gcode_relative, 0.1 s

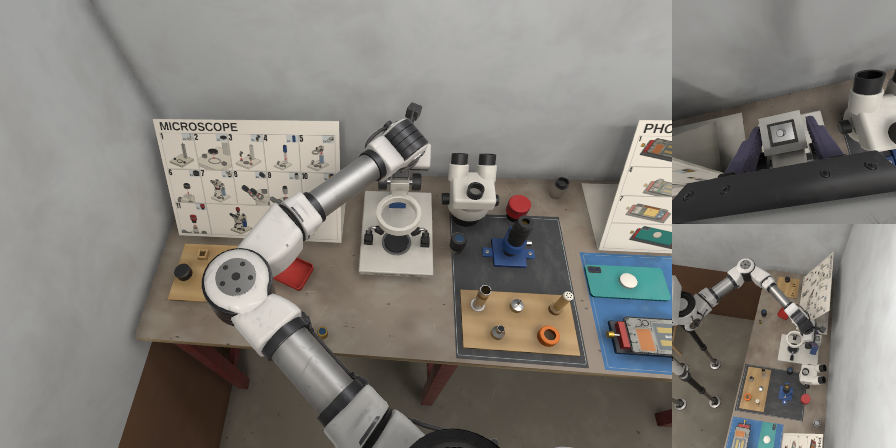R 857 -106 172, 48 -13 -87, -26 -96 0, 60. Base. Camera 268 73 924, 53 -2 -85, -17 -98 -8

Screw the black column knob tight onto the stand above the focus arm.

G91 G1 X-1.4 Y0.0 Z6.1
